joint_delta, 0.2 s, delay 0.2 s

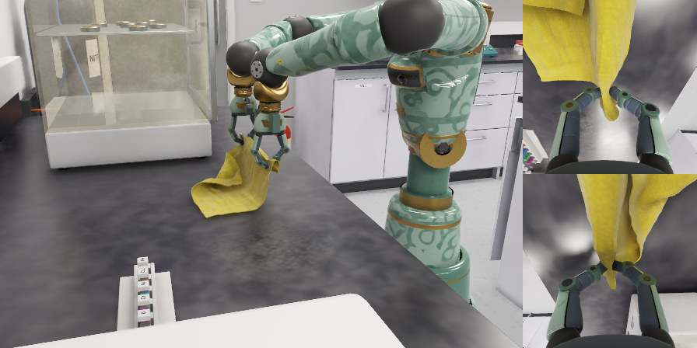R joints 88 0 -95 67 87 -83 51, 429 80 77, 0 0 -100, 96 28 0, 0, tips 0 -6 94, 0 4 94. L joints 105 61 -117 108 90 -71 63, 378 239 78, 0 -1 -100, -96 -28 0, 0, tips 0 4 93, 0 -6 94. Torso joints 397. Camera 397 1079 355, 0 -94 -33, -100 0 0

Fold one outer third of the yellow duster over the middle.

R566519532557549444698500t500521485i500470472 L548457548396577413265500t500480485i500529475 T502
